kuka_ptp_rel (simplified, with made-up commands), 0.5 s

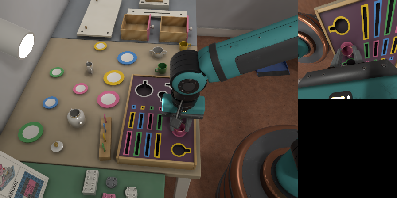R joints -4 -8 126 0 62 92, 529 34 52, 0 0 -100, 100 3 0, 32. Camera 560 504 731, 8 -64 -77, -99 -12 0

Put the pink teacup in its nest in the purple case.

PTP_REL {A1 0.00, A2 0.10, A3 0.07, A4 0.00, A5 -0.16, A6 0.00}
GRIP(25.8)
